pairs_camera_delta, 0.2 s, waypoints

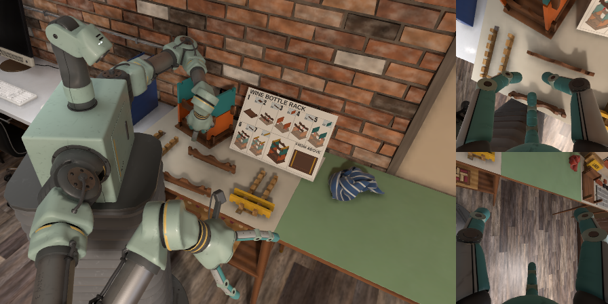R 29 217 714, 55 42 72, 61 40 -69, 142, tips 0 -82 147, 71 41 147, -71 41 147. L -126 -82 1344, -20 39 90, 95 -16 28, 39, tips 0 28 147, 24 -14 146, -23 -14 146. Base. Camera 1020, 6 -76 -64

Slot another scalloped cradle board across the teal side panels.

R: position x=+0 y=+0 z=+0 rotation rx=+0.0 ry=+0.1 rz=-0.1 | L: position x=-24 y=+71 z=-15 rotation rx=+0.8 ry=-16.7 rz=-13.9 grip=+1 thumb thumb_x=+0 thumb_y=+1 thumb_z=+0 index index_x=+0 index_y=+0 index_z=+0 middle middle_x=-1 middle_y=-1 middle_z=-1 | base forward=+0 left=+0 turn_left=+0.0
